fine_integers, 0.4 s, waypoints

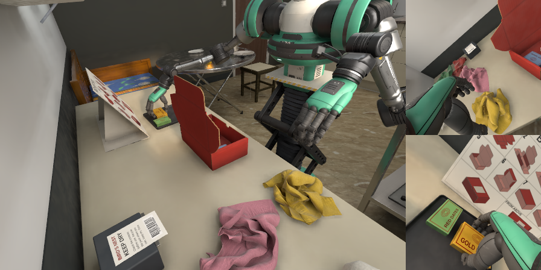R 543 -413 820, 0 -1 -100, 100 -3 0, 52, tips 16 12 124, 21 79 125, 4 79 125, -13 78 122, -28 90 109. L 392 319 993, 0 -1 -100, -100 5 0, 78, tips 15 0 124, 21 -93 125, 4 -93 125, -13 -94 121, -27 -95 107. Base. Camera 857 562 1298, -42 -73 -54, -84 54 -8
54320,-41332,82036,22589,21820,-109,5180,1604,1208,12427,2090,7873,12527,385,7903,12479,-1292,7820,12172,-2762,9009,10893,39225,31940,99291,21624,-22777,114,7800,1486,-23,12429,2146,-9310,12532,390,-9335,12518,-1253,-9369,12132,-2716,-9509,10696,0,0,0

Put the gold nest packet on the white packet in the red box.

54288,-41391,87193,22587,21817,-105,3680,1487,2372,12351,2090,7173,12427,385,7503,12479,-1279,7679,12158,-2746,9020,10899,39222,31945,99292,21624,-22777,115,7766,1498,-69,12419,2145,-9404,12520,394,-9350,12519,-1249,-9384,12131,-2718,-9529,10702,1,-1,0
